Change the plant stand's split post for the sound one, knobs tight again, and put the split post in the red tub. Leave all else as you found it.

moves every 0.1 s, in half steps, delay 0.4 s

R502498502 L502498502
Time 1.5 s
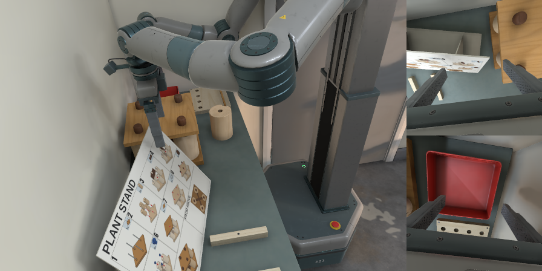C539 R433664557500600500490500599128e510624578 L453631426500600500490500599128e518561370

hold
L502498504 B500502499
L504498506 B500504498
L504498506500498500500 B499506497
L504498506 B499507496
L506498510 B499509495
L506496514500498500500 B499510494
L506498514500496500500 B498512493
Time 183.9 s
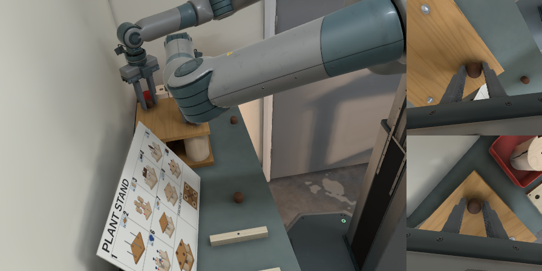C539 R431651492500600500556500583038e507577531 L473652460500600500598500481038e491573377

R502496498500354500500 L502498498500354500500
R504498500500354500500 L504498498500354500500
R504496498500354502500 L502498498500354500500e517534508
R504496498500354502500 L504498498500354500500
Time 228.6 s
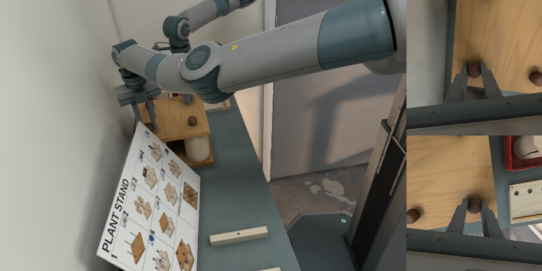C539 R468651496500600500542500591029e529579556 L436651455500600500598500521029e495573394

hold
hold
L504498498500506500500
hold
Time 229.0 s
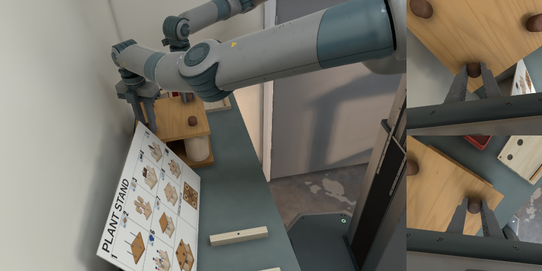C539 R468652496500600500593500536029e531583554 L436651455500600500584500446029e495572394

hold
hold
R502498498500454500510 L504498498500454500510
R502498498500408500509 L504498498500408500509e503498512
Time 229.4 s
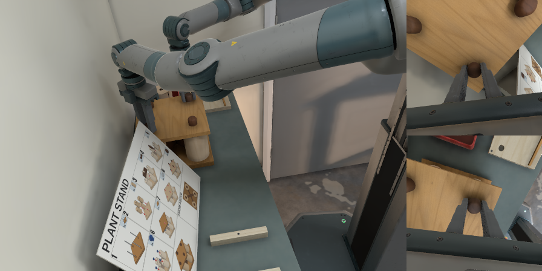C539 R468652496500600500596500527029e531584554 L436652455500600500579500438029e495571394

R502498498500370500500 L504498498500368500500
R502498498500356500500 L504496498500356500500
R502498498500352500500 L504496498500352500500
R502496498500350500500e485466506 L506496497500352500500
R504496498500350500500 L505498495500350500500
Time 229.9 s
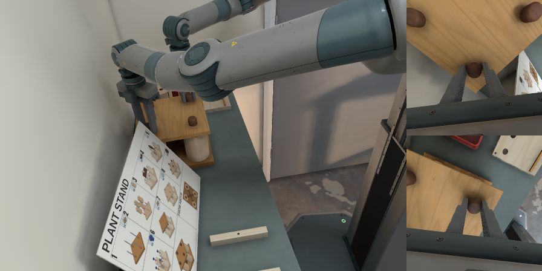C539 R468652496500600500585500552029e530582555 L436652456500600500593500463038e495572394

R504496498500350500500 L503496496500350500500
R504498498500352500500 L503498496500350500500e508502513
R502498498500352500500 L504498498500350500500
R502498498500352500500 L503498496500350500500
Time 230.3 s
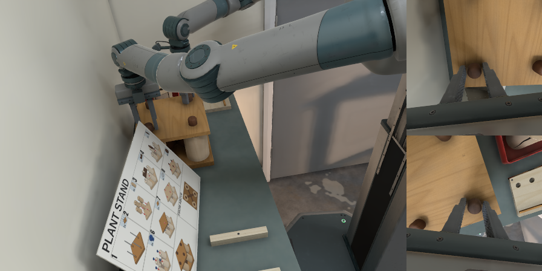C539 R468652496500600500520500598038e528577556 L436652456500600500591500542038e496574394

R502496498500350500500 L504496498500350500500
R502498498500350502500 L503496496500352500500
R502496498500350502500e488474501 L504496498500352502500e506502515
R504498498500350502500 L506498497500352502500
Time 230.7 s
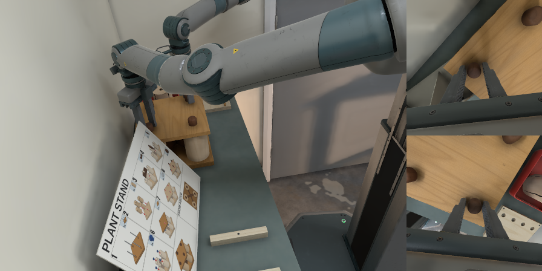C539 R468652496500600500441500581038e527573557 L436652456500600500530500595038e496575395

R502498498500352500500 L506498497500350500500
R504498498500352500500 L504498498500350500500
R502496498500352500500 L504498498500350500500
R502498498500350500500 L504498498500352500500
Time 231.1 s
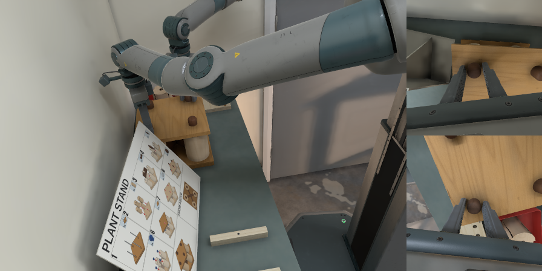C539 R468652496500600500401500511038e526569557 L436651455500600500450500586038e497577396

R502498500500366500462 L503498496500366502462e503502510
R502498498500442500500e494490499 L503496496500444502500
R502498498500532500500 L503496496500532502500
R502498498500604502500 L503496496500604500500
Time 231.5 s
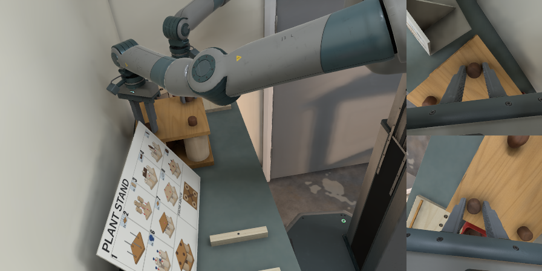C539 R468652496500600500425500434038e525566558 L436652456500600500402500521038e499578398

R502498498500638502500 L503496496500636500500
R502498498500648500500 L503496496500646500500
R502498498500650500500e503520496 L504496498500650500500
R502498498500650500500 L503496496500650500500
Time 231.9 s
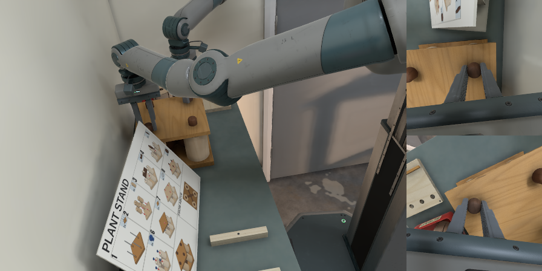C539 R468652496500600500445500417028e524566558 L436652456500600500400500495028e499578397

R502498498500648500500 L503496496500650500500
R502498498500650500500 L504496498500650500500
R502498498500650500500 L504496498500650500500e492478503
R502498498500650500500 L504496498500650500500
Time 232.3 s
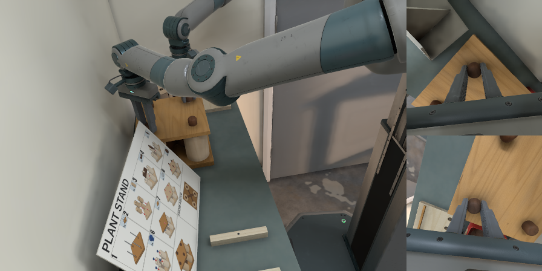C539 R468652496500600500402500482028e526569558 L436652456500600500427500568028e498577396

R502498498500648500500 L504496498500648500500
R502498498500648500500e503522492 L504496498500648500500
R502498498500650500500 L504496498500650500500
R502498498500650500500 L504496498500650500500
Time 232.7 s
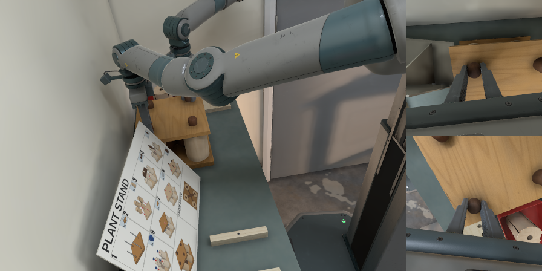C539 R468652496500600500421500561028e527573557 L436652455500600500501500600028e496575395

R502498498500650500500 L504496498500650500500
R502498498500650500500 L504496498500650500500
R502498498500650500500e505526487 L504496498500650500500
R502498498500650500500 L504496498500650500500
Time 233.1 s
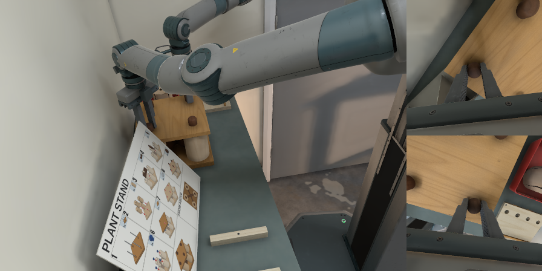C539 R468652496500600500491500600028e528577556 L436652455500600500575500567028e495574394

R502498498500642500500 L504496498500642500500
R502498498500602500500 L504496498500604500500
R502498498500558500500
hold
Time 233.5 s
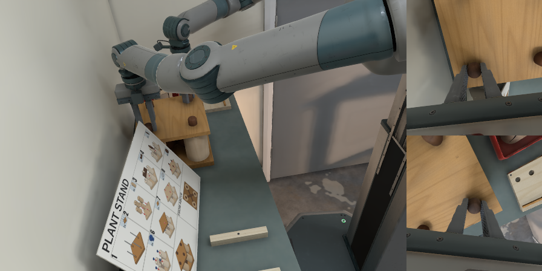C539 R468652496500600500568500574028e530581555 L436652455500600500599500490028e495572394

hold
hold
hold
hold
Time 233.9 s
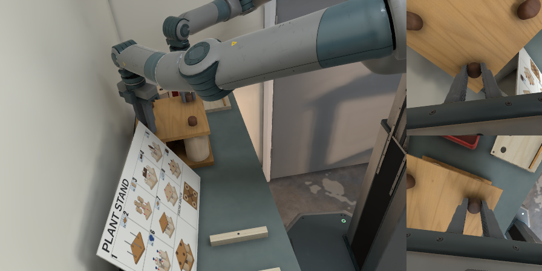C539 R468652496500600500596500528028e531584554 L436652455500600500579500439028e495572394

R502496498500454500510 L504496498500454500510e503492508
R502496498500408500500 L504496498500408500500
R502498498500368500500 L504496498500370500500
R504498498500356500500e487468508 L503496496500356500500
R502498498500352500500 L506498497500352502500
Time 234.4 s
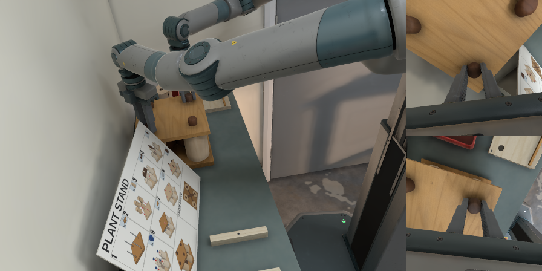C539 R468652496500600500596500527029e531584554 L436652455500600500579500439029e495571394

R504496498500352500500 L506498497500350502500
R502498498500350500500 L503498496500350500500
R502496498500350500500 L503496496500350500500
R502498498500350500500 L503498496500350500500e506502515
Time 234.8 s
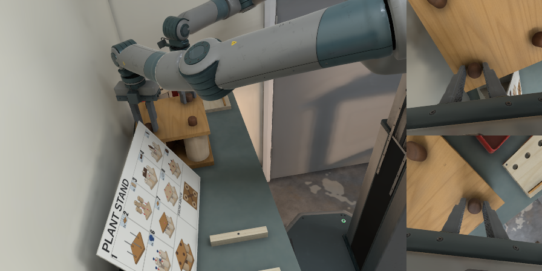C539 R468652496500600500558500582038e529579555 L436652456500600500600500502038e495572394

R502496500500352500500 L506498497500352500500
R502498498500352500500e486472502 L503498496500352500500
R504498498500352500500 L504496498500350500500
R504498498500350500500 L504496498500350500500
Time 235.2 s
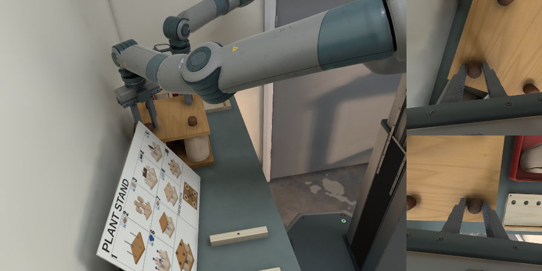C539 R468652496500600500479500598038e528575556 L436652456500600500566500575038e496574395

R502496498500350500500 L504496498500350502500
R502496498500350502500 L504498498500352502500
R502496498500350502500 L504498498500352502500e506504513
R504498498500350500500 L503498496500350500500
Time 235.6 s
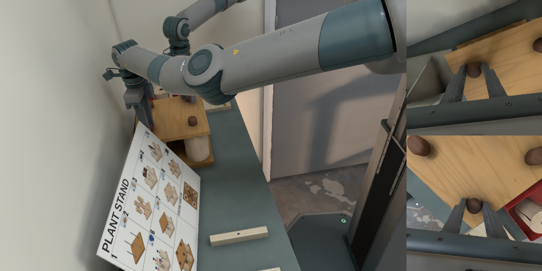C539 R468652496500600500414500551038e526571557 L436652455500600500489500599038e497575396

R502498498500350500500e488476499 L503496496500350500500
R502498498500352500500 L504496498500350500500
R502498498500366500462 L506498497500366500462
R502496498500444500500 L506498497500444500500
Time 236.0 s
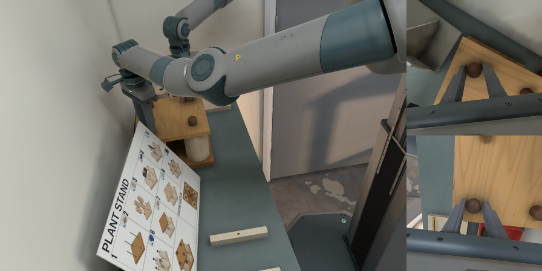C539 R468652496500600500405500470038e525568558 L436652456500600500419500559038e498577397

R502496498500532500500 L503498496500532502500
R502496498500604502500 L503498496500604502500
R502496498500638502500e506518497 L503498496500638500500e494482501
R502496498500648500500 L503498496500648500500
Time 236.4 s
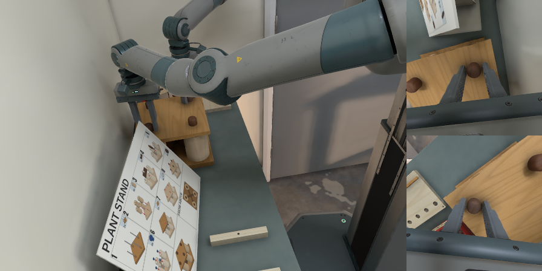C539 R468652496500600500454500411029e524565558 L436652456501600500401501484029e499579398

R502496498500650500500 L503498496500650500500
R502496498500648500500 L503498496500648500500
R502496498500648500500 L503498496500648500500
R502496498500650500500e503520494 L503498496500648500500e492480503
